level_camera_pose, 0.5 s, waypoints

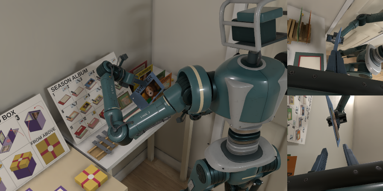R 118 1002 1303, -71 -71 -6, 47 -41 -78, 42. L -5 911 1254, 78 56 29, 52 -32 -79, 1. Base. Camera 1155, 0 62 79, 100 0 0
R529751576429429494547459422042 L499728563578556529552468421001 B500500500

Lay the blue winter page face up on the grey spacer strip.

R530750576431428488549466420042 L498728560580554528551466421000
